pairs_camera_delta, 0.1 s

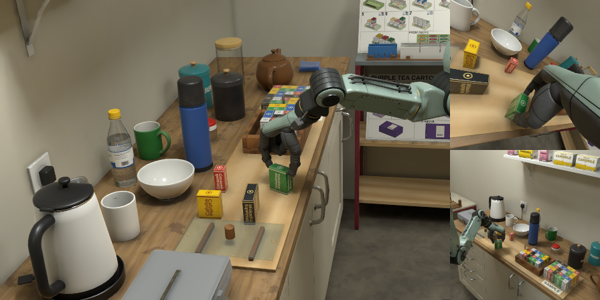R 138 39 1534, 6 89 45, -73 -27 62, 33, tips 19 19 149, 20 90 150, 8 53 89, -13 49 79. Camera 776, -9 -90 -42

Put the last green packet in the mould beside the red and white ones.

position x=+0 y=-1 z=+0 grip=-16 thumb thumb_x=+1 thumb_y=+10 thumb_z=-1 index index_x=+1 index_y=-7 index_z=-1 middle middle_x=+0 middle_y=+0 middle_z=-3 ring ring_x=+0 ring_y=+0 ring_z=-4
